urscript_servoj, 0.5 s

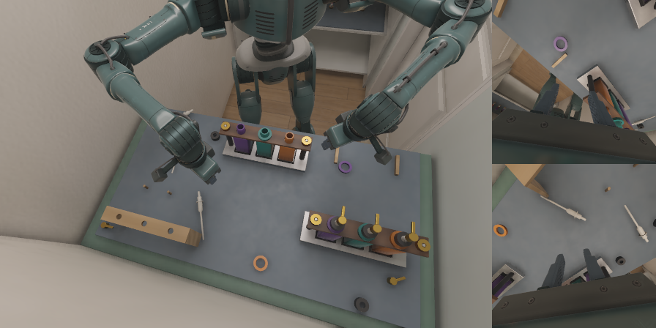R joints 99 53 -95 91 -84 92 88, 499 -300 179, 0 0 -100, -78 -63 0, 36. L joints 99 20 -97 77 113 -94 -111, 472 65 180, -26 -5 -97, 20 -98 0, 56. Torso joints 427. Base. Camera 756 -176 783, -40 -2 -91, 16 98 -9
servoj([1.7340, 0.9326, -1.6601, 1.5830, -1.4698, 1.6091, 1.5371]) # right
rq_move(171) # right
servoj([1.7311, 0.3448, -1.6932, 1.3474, 1.9784, -1.6388, -1.9434]) # left
rq_move(126) # left
set_torso([0.427])
set_base([0.000, 0.000, 0.0000])

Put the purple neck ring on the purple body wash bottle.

servoj([1.7353, 0.9335, -1.6596, 1.5842, -1.4694, 1.6105, 1.5378]) # right
servoj([1.5844, 0.4722, -1.7576, 1.2799, 1.8756, -1.5037, -1.9865]) # left
